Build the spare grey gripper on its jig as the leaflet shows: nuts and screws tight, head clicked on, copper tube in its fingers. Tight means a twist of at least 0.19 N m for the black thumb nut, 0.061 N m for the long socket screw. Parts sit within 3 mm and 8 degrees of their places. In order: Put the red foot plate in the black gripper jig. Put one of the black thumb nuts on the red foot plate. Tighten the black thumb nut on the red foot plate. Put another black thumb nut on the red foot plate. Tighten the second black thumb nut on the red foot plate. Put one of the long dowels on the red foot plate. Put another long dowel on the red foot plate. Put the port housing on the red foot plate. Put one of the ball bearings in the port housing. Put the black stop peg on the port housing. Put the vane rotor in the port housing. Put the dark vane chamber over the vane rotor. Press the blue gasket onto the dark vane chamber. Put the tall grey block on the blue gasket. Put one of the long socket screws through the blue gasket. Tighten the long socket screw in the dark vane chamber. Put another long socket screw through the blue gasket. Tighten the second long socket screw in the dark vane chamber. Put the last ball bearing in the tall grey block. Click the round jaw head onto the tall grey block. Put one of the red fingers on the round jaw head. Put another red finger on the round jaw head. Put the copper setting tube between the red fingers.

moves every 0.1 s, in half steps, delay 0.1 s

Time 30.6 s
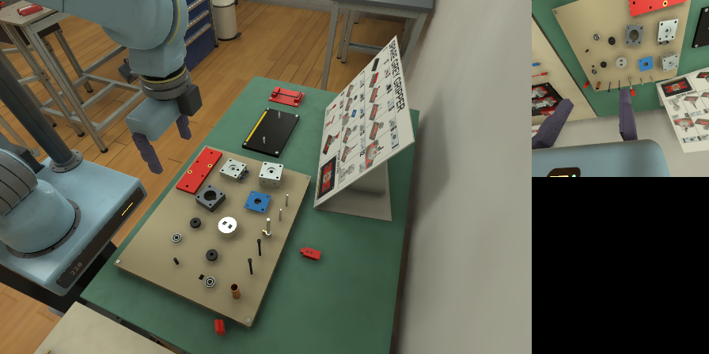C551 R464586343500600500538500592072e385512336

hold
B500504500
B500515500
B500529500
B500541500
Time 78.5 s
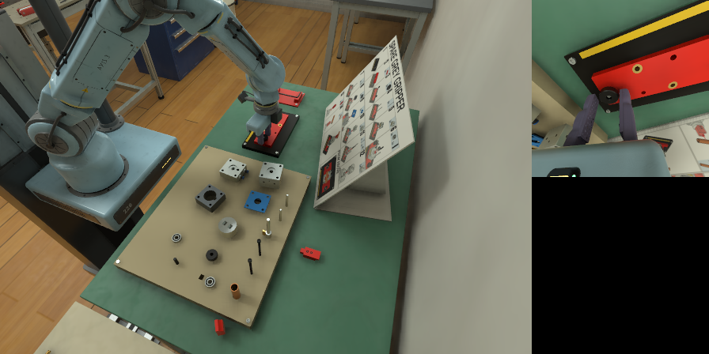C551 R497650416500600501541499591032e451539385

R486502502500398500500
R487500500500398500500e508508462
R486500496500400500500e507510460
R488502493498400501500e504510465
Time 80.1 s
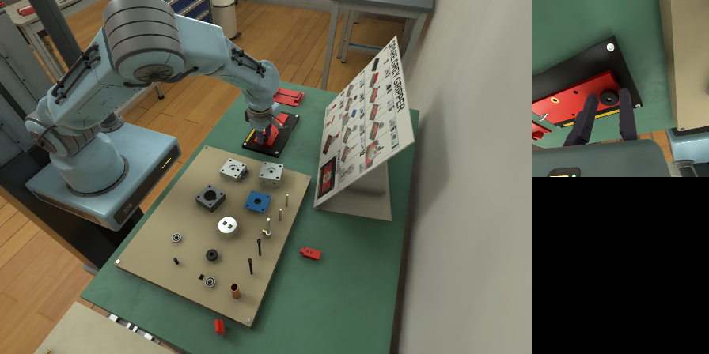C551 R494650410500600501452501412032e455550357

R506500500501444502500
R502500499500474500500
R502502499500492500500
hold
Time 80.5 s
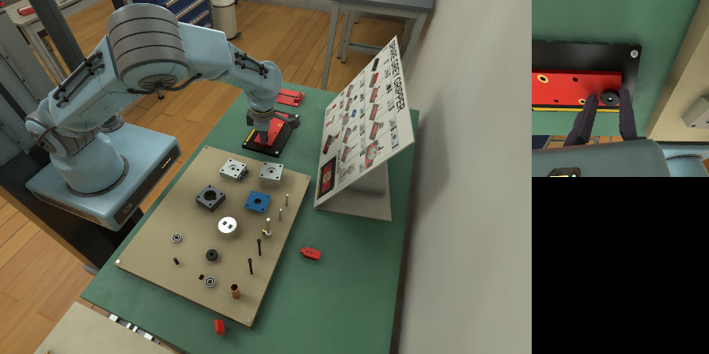C551 R495650410500600501487501401032e457552355

R500500500
hold
R500500500500500500468
R500500500
hold
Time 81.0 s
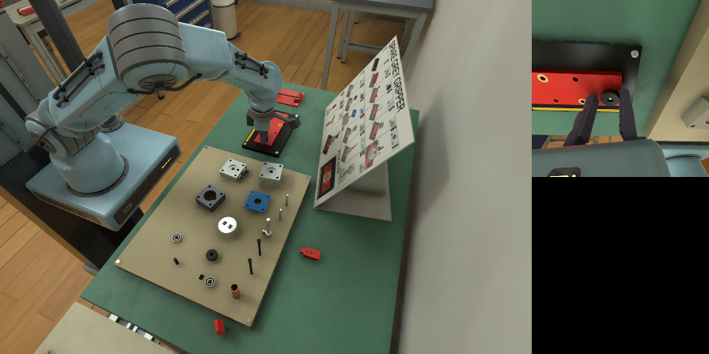C551 R495650410500600501487501401032e457552355

hold
R499500498500508500500
R496500501500542500500e499496502
R492500502500576500500
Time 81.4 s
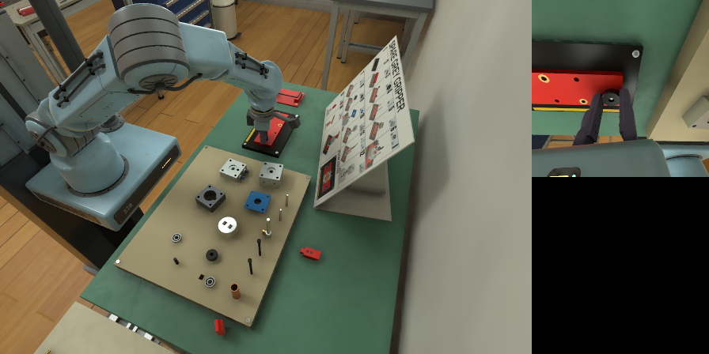C551 R495650410500600501485501401024e457552355

R493500504500592500500
R493500504500594500500
R493498506500596500500e494484521
R496498507500598500500e494486523
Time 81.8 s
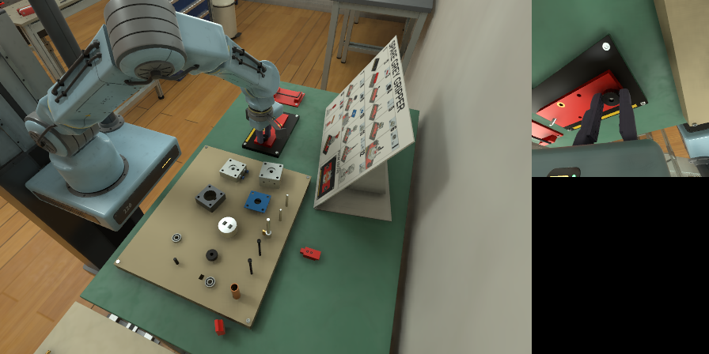C551 R494650411500600501428501430024e455549359

R498498509498598501500
R500498508498598501500
R503498510500600500500
R505498509500600500500e494486529
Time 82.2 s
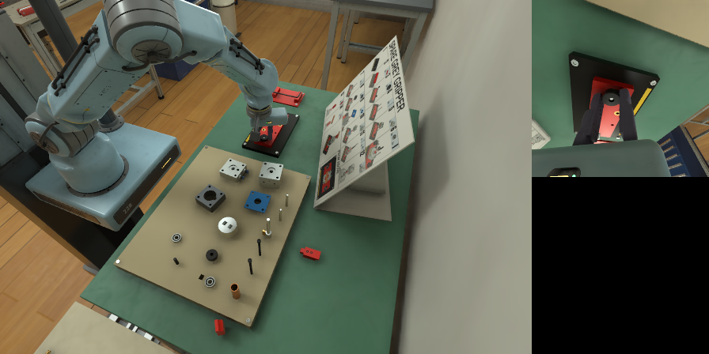C551 R493650413500600501400500499024e454546365

R507498508498600501500e496488530
R508498506498598501500e495488533
R510498505499600498500e493488533
R512498505499602498500
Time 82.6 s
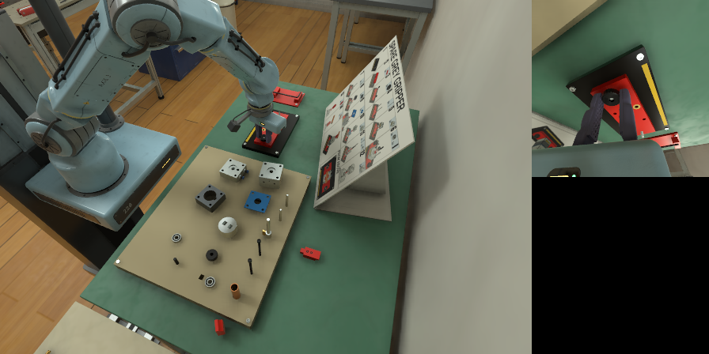C551 R493650415499600501426499567024e453543371

R511496503500598500500
R513496500500598500500
R512496498500598500500
R513496496500600500500
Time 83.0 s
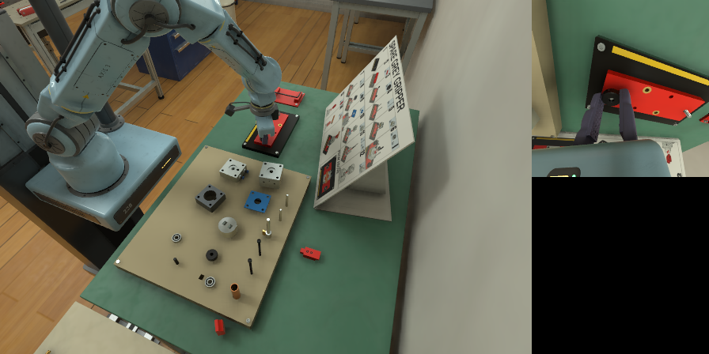C551 R495651416500600501494499600024e452541379

R513496494498600501500
R512496492498600501500e493492527
R510496491500598500500e493492525
R506496492500598500500e492492528
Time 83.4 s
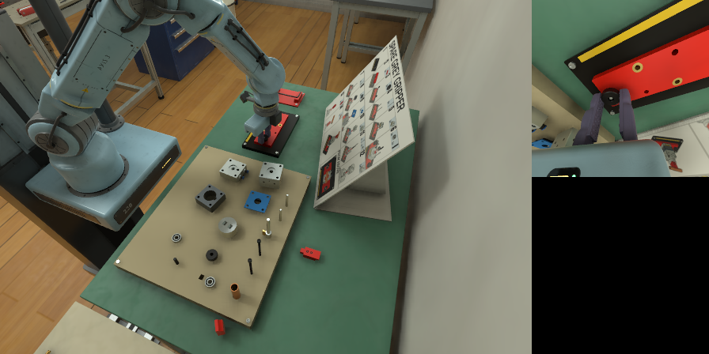C551 R498651415500600501565500576024e451539386

R503496491500600500500e490492528
R503496491500600500500e490492528
R502496491500602500500e490494530
R502496491500598500500e490494528
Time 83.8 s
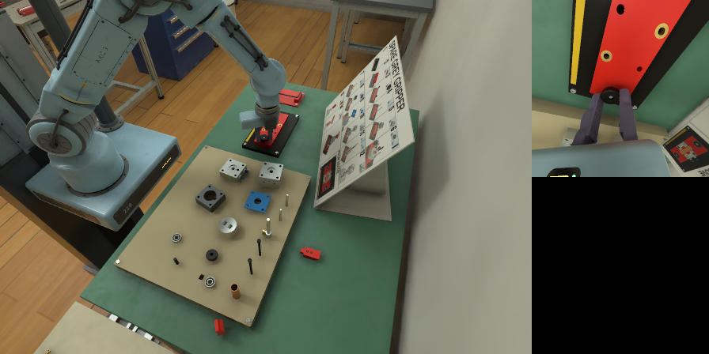C551 R498650413500600500599500511024e449538392

R500498492500596500500
R498498492501590498500
R500498494501562498500
R501498496500530500500
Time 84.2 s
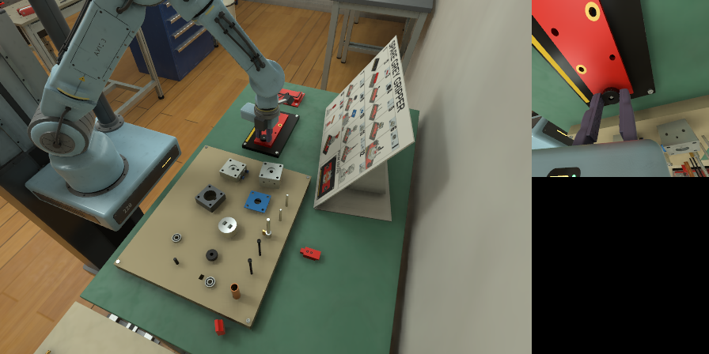C551 R498650411499600500582501443024e447537398

R501498498500512500500
hold
hold
R503498497499500498515
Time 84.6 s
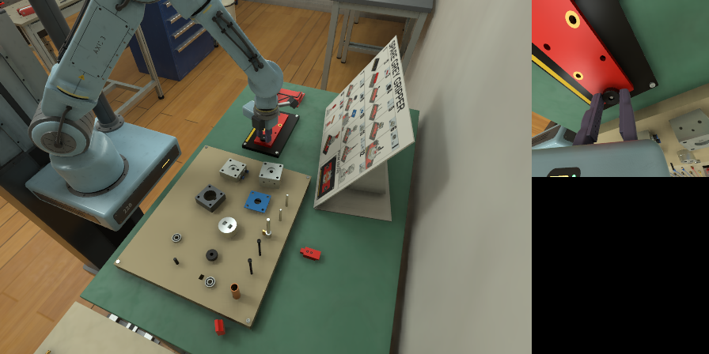C551 R498650411499600501573501431024e446537400

R503498497499500498508
hold
hold
R500502500
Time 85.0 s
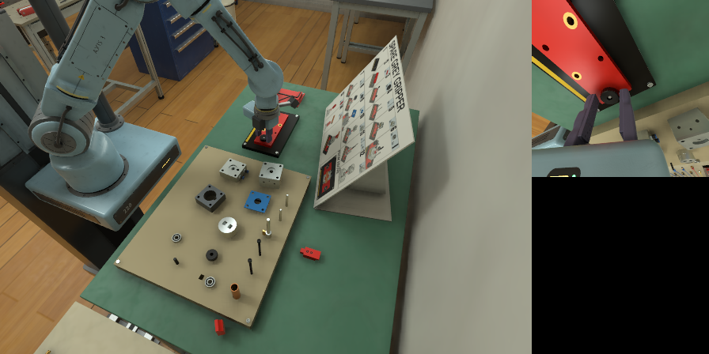C551 R498650411500600501573500431032e446537399

R501502498
R503500497500488500500
R505500503498458501500
R506500507498432501500
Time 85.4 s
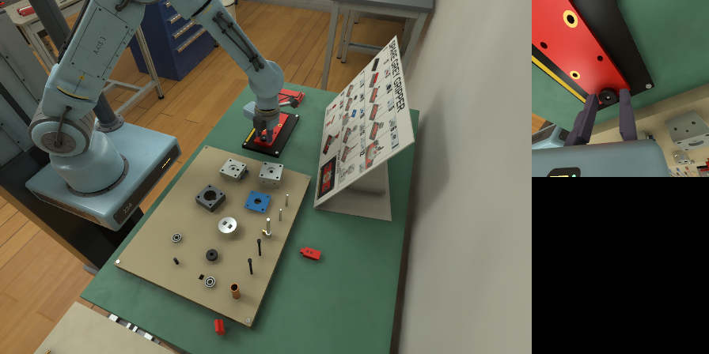C551 R499650410500600500578500437032e446537399

R505502509501424502500
R503500510501424502500
R501500510500424500500e508504472
R498500509500424500500e508504472
